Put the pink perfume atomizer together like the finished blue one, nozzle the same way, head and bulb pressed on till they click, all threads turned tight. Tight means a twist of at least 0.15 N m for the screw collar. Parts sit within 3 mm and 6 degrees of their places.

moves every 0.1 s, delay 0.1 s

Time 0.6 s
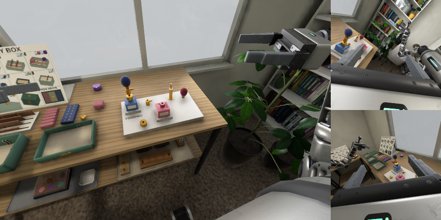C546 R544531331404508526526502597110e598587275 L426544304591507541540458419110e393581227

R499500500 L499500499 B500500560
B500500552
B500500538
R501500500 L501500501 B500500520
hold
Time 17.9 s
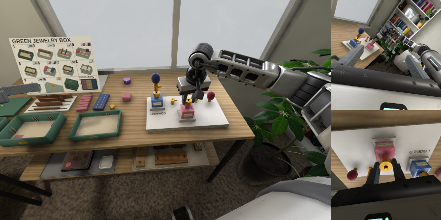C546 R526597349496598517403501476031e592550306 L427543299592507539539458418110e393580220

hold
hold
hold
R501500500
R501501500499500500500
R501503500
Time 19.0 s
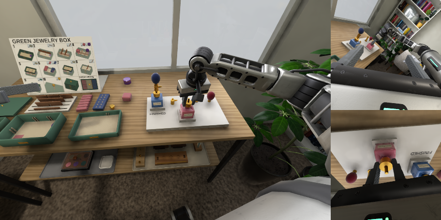C546 R526600349496598517403500476031e592551306 L427543299592507539539458418110e393580220

hold
R500501500500500500511
hold
hold
hold
R500499500497500500500
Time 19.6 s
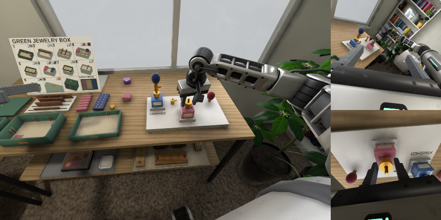C546 R526600349496598517403500476042e592551306 L427543299592507539539458418110e393580220

R500499500493500498500
R499499500490499497500
R499500500488499497500
R500500499491500498500
R500500499496500499500
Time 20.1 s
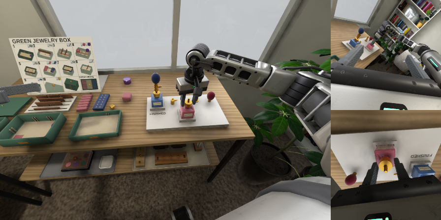C546 R526600349499600503403500475042e587551308 L427543299592507539539458418110e393580220

R500499500
hold
hold
R500501500500500500483
R500502500
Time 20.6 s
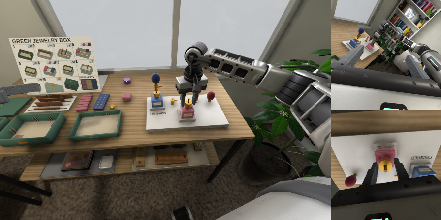C546 R526600349500600500403500475042e586550309 L427543299592507539539458418110e393580220

hold
R500503500500504499500
R500503500500522499500
R500503500500541500500
R500503500500551500500
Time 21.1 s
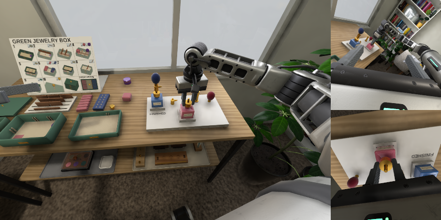C546 R526600349500600500401500488031e586551309 L427543299592507539539458418110e393580220

R500503500500554499500
R500503500500554499500
R500503500500554500500
R500503500500554500500
R500503500500554499500
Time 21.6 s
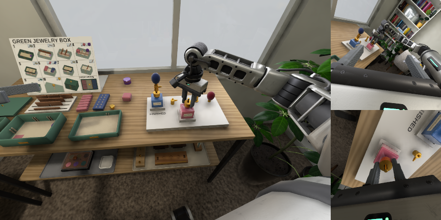C546 R526600349500600500433500574031e586553309 L427543299592507539539458418110e393580221

R500503500500554499500
R500503500500554499500
R500503500500553499500e497510498
R500503501501553499500
R500503501501554500500
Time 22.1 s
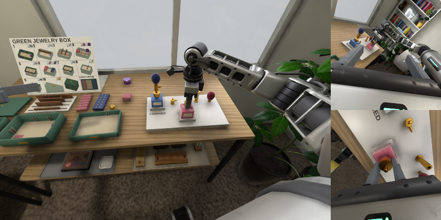C546 R526600349500600500514500599031e584556308 L427543299592507539539458418110e393580221

R500503501501554500500
R500503501500554500500
R500503501500554499500
R500503501501554499500e499500500
R500503501501554499500
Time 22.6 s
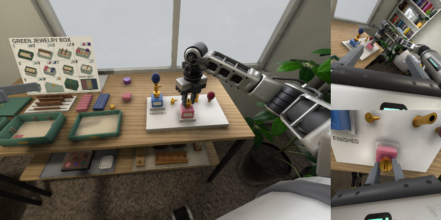C546 R526600349500600499594500535031e583559307 L427543299592507539539458418110e393580221

R500502501501554500500
R500502501500554499500e500499501
R501502501500554499500
R501502501501554499500
R501502500501554499500e500501499
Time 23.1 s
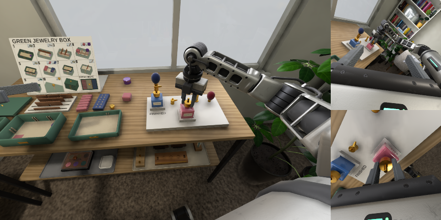C546 R526600349500600499581499442031e583559308 L427543300592507539539458418110e393580221

R501502500500554499500e502497500
R501502500500554499500
R501502500500550499500
R501502500500532500500
hold
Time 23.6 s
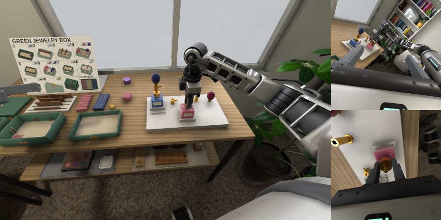C546 R526600349500600500498500400031e583560307 L427543299592507539539458418110e393580220

hold
hold
R500500500
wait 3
R500500500500500500511
hold
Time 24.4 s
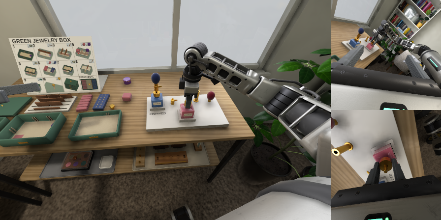C546 R526600349500600500488500401031e583560307 L427543299592507539539458418110e393580220

hold
hold
R500501500500491500500
R501501500500470500500
R501501500499453500500
R500501500499445500500
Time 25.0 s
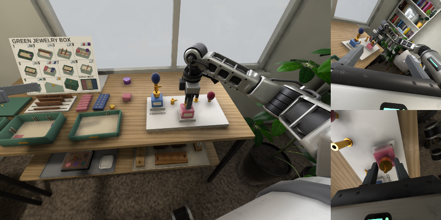C546 R526600349500600500498500400042e583560307 L427543299592507539539458418110e393580220

R500501500500444500500
R500500500500444501500
R500500500500444501500
R500500500500444500500
R500500500500443500500
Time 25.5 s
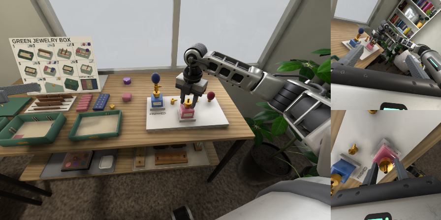C546 R526601349500600500589500454042e584556308 L427543299592507539539458418110e393580220

R500500500499443500500
R500500500499444500500
R500500500499444501500
R500500500500444501500
R500501500500444501500
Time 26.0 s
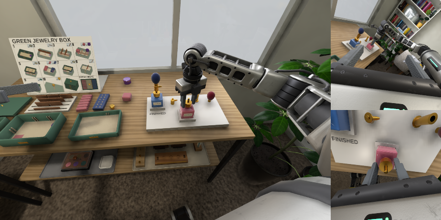C546 R526601349501600499585500553042e585553309 L427543299592507539539458418110e393580220

R500500500500444500500
R500500500500444500500
R500500500499444500500
R500500500499444500500
R500500500499443501500
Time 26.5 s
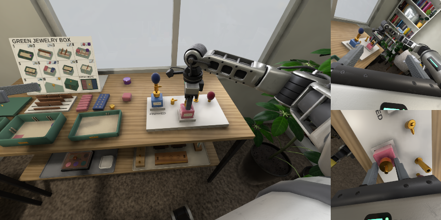C546 R526601349501600500498500600042e586551309 L427543299592507539539458418110e393580220

R500500500500443501500
R500500500500444500500
R500500500500444500500
R500500500499444500500
R500501500499444500500
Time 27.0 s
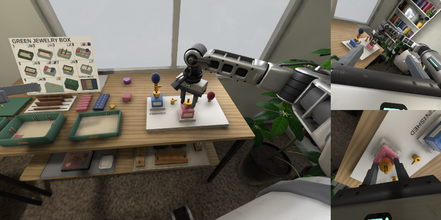C546 R526601349500600500413500549042e586549309 L427543299592507539539458418110e393580220

R500500500499452501500
R500500500500473500500
R500500500500492500500
R500500500
hold
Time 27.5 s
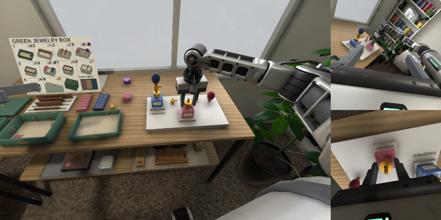C546 R526601349500600500401500486042e587547310 L427543299592507539539458418110e393580220

R500500500500500500483
hold
hold
hold
R500500500500509500500
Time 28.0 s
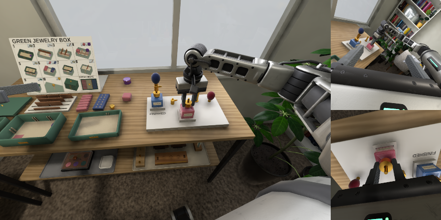C546 R526601349500600500401500486031e587548310 L427543299592507539539458418110e393580220

R500500500500530500500
R500500500501548500500
R500500500501555500500
R500500500500556500500
R500500501500556499500
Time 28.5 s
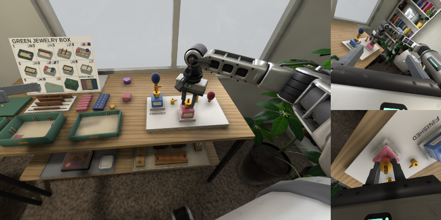C546 R526601349500600500415500553031e587549309 L427543299592507539539458418110e393580220

R500500501501556499500
R500500500501556499500
R500500500501556500500
R500500500501556500500
R500500500500556499500
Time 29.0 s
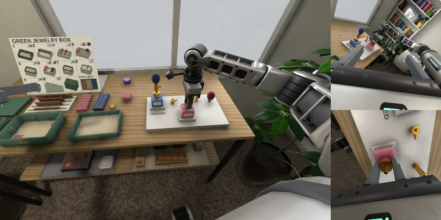C546 R526601349500600500502500600031e586551309 L427543299592507539539458418110e393580220

R500500500500556499500
R500500500500556499500
R500500500501557499500
R501500500500557499500
R501500500500556499500
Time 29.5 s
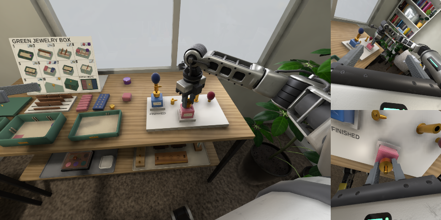C546 R526601349500600500587500549031e585553308 L427543299592507539539458418110e393580220

R501500500500556499500
R500500500501556499500
R500500500501556499500
R500500500500556499500
R500500500500556499500
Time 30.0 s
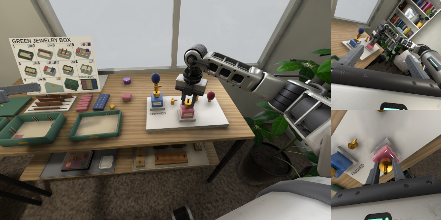C546 R526601349500600500587500451031e585557308 L427543299592507539539458418110e393580220

R500500500500556499500
R500500500500556500500
R500500500500556500500
R500500500500548499500
R500500500500527499500
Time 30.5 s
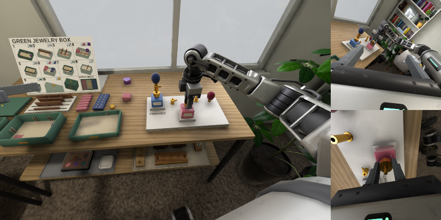C546 R526601349500600500504500400031e583560307 L427543299592507539539458418110e393580220

hold
R500500500500501500500
hold
hold
R500500500500500500511
hold
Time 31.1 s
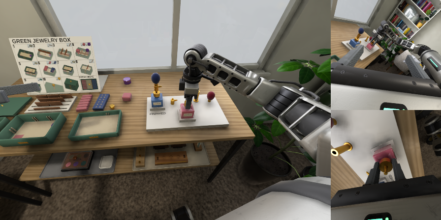C546 R526601349500600500489500401031e583561307 L427543299592507539539458418110e393580220

hold
hold
R500500500500490500500
R500500500500467500500
R500500500499448500500
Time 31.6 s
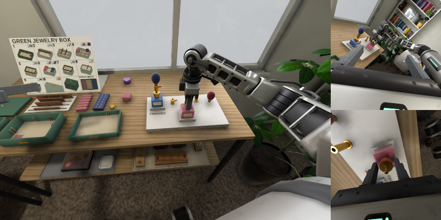C546 R526601349500600500494500400042e583561307 L427543299592507539539458418110e393580220

R500499500499441500500
R500500500499440500500
R500500500500439501500
R500500500500439501500
R500499500500439501500
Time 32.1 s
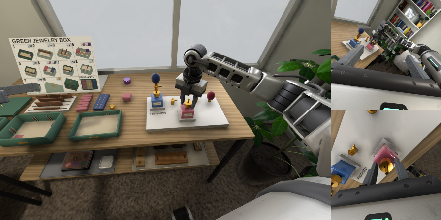C546 R526601349501600499583499444042e584557308 L427543299592507539539458418110e393580220

R500500500499439500500
R500499501499439500500
R500500500500439501500
R500500500500439501500
R500500500500439500500
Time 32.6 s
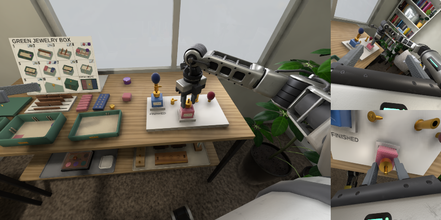C546 R526601349500600500580500560042e585553309 L427543299592507539539458418110e393580220

R500500500500439500500
R500499500499439501500
R500499500499440500500
R500500501500440500500
R499500500500439501500
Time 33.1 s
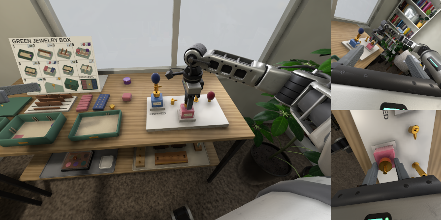C546 R526601349501600500481500598042e586551309 L427543299592507539539458418110e393580220

R500500500499439501500
R500500500499439500500
R500499500500439500500
R500499500500439500500
R500500500499439500500
